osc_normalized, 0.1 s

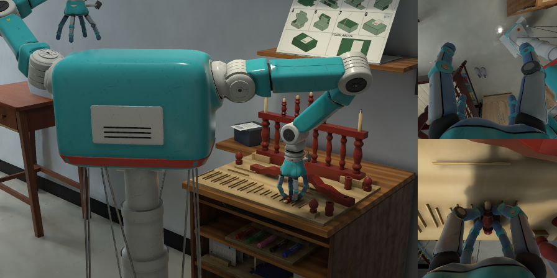R 195 -448 30, 1 0 -100, -99 -17 -1, 24, tips 0 -17 123, 20 0 123, 0 21 122, -18 0 123. L 439 312 505, 0 0 -100, 0 -100 0, 126, tips 0 73 123, 73 0 123, 0 -73 123, -73 0 123. Base. Camera -1501 -368 746, 95 11 -30, 11 -99 -1

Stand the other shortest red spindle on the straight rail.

[0.000, -0.001, 0.003, 0.000, 0.000, 0.000, 0.88, 0.000, 0.000, 0.000, 0.000, 0.000, 0.000, 0.000, 0.000, 0.000, 0.000, 0.000, 0.000, 0.000, 0.000, 0.000, 0.000, 0.000, 0.000, -1.00, 0.000, 0.000, 0.000, 0.000, 0.000, 0.000, 0.000, 0.000, 0.000, 0.000, 0.000, 0.000, 0.000, 0.000, 0.000]
